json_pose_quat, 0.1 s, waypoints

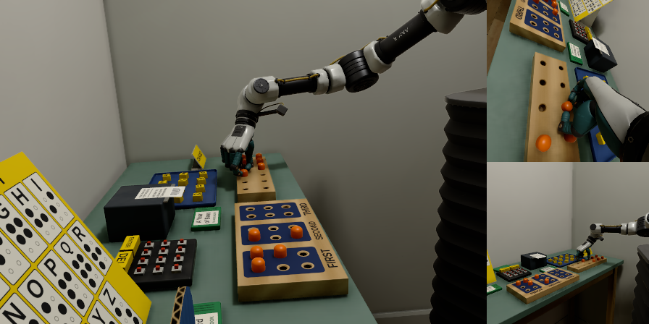R 418 -536 31, 0 0 -100, 86 51 0, 16, tips 17 25 106, 17 68 108, 6 44 74, -10 41 66, -21 39 60. Base. Camera 945 370 365, -49 -83 -27, -85 52 -6
{"arm": {"position": [0.418, -0.536, 0.031], "rotation": [0.001, -0.492, -0.870, 0.001], "gripper": 0.016, "thumb": [0.017, 0.025, 0.106], "index": [0.017, 0.068, 0.108], "middle": [0.006, 0.044, 0.074], "ring": [-0.010, 0.041, 0.066], "little": [-0.021, 0.039, 0.060]}, "base": [0.000, 0.000, 0.000]}

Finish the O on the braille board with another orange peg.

{"arm": {"position": [0.418, -0.536, 0.025], "rotation": [-0.003, -0.490, -0.872, 0.000], "thumb": [0.017, 0.024, 0.107], "ring": [-0.010, 0.040, 0.065]}}
